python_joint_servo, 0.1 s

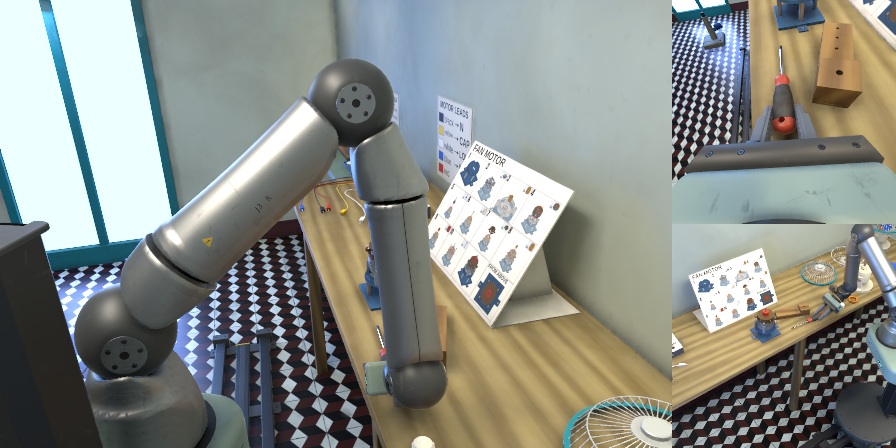R joints 59 45 -14 132 89 65 4, 318 -274 18, 77 28 -58, 34 -94 0, 31. Torso joints 507. Base. Camera -439 -409 610, 89 25 -38, 25 -97 -7
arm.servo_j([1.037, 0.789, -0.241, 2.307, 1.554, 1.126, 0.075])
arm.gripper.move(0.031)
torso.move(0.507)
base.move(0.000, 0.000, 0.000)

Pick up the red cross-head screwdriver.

arm.servo_j([1.007, 0.714, -0.259, 2.326, 1.521, 1.092, 0.134])
arm.gripper.move(0.021)
